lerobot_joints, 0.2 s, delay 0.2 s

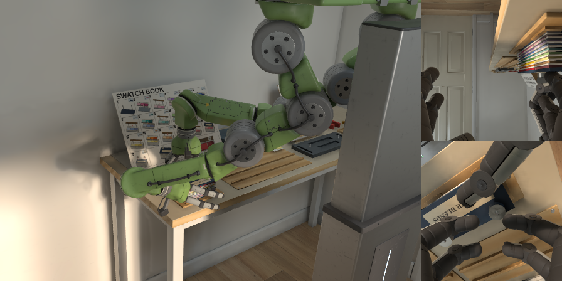R joints -49 31 12 55 136 118 126, 448 197 62, 6 -3 -100, 46 89 0, 24, tips 18 -20 131, 18 20 131, -18 19 130, -18 -19 130. L joints 48 -31 74 27 159 159 -111, 321 214 73, 7 -91 -40, 100 7 3, 126, tips 18 72 147, 18 -72 147, -18 -71 147, -18 71 147. Torso joints 773. Base. Camera -591 863 711, 74 -55 -39, -58 -82 4
{"right_j1.pos": -48.7, "right_j2.pos": 30.9, "right_j3.pos": 11.7, "right_j4.pos": 54.5, "right_j5.pos": 136.2, "right_j6.pos": 118.2, "right_j7.pos": 125.6, "right_grip.pos": 19, "right_thumb_x.pos": 18.1, "right_thumb_y.pos": -20.3, "right_thumb_z.pos": 130.8, "right_index_x.pos": 18.4, "right_index_y.pos": 19.6, "right_index_z.pos": 130.8, "right_middle_x.pos": -18.4, "right_middle_y.pos": 19.4, "right_middle_z.pos": 130.4, "right_ring_x.pos": -18.4, "right_ring_y.pos": -19.5, "right_ring_z.pos": 130.4, "left_j1.pos": 47.8, "left_j2.pos": -30.8, "left_j3.pos": 74.0, "left_j4.pos": 26.9, "left_j5.pos": 158.7, "left_j6.pos": 159.1, "left_j7.pos": -111.3, "left_grip.pos": 100, "left_thumb_x.pos": 18.2, "left_thumb_y.pos": 71.7, "left_thumb_z.pos": 146.6, "left_index_x.pos": 18.4, "left_index_y.pos": -71.8, "left_index_z.pos": 146.8, "left_middle_x.pos": -18.4, "left_middle_y.pos": -71.1, "left_middle_z.pos": 146.7, "left_ring_x.pos": -18.4, "left_ring_y.pos": 71.3, "left_ring_z.pos": 146.9, "t1.pos": 773.2, "forward.pos": 0.0, "left.pos": 0.0, "turn_left.pos": 0.0}

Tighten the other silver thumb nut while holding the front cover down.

{"right_j1.pos": -46.5, "right_j2.pos": 24.6, "right_j3.pos": 16.0, "right_j4.pos": 58.9, "right_j5.pos": 135.6, "right_j6.pos": 120.1, "right_j7.pos": 104.6, "right_grip.pos": 19, "right_thumb_x.pos": 18.1, "right_thumb_y.pos": -20.5, "right_thumb_z.pos": 130.5, "right_index_x.pos": 18.4, "right_index_y.pos": 19.8, "right_index_z.pos": 131.5, "right_middle_x.pos": -18.4, "right_middle_y.pos": 19.5, "right_middle_z.pos": 130.4, "right_ring_x.pos": -18.4, "right_ring_y.pos": -19.7, "right_ring_z.pos": 130.5, "left_j1.pos": 47.4, "left_j2.pos": -30.2, "left_j3.pos": 73.5, "left_j4.pos": 26.4, "left_j5.pos": 158.2, "left_j6.pos": 159.1, "left_j7.pos": -110.2, "left_grip.pos": 98, "left_thumb_x.pos": 21.3, "left_thumb_y.pos": 68.4, "left_thumb_z.pos": 147.6, "left_index_x.pos": 18.4, "left_index_y.pos": -71.7, "left_index_z.pos": 146.9, "left_middle_x.pos": -18.4, "left_middle_y.pos": -70.8, "left_middle_z.pos": 146.8, "left_ring_x.pos": -18.4, "left_ring_y.pos": 71.2, "left_ring_z.pos": 147.0, "t1.pos": 772.8, "forward.pos": 0.0, "left.pos": 0.0, "turn_left.pos": 0.0}
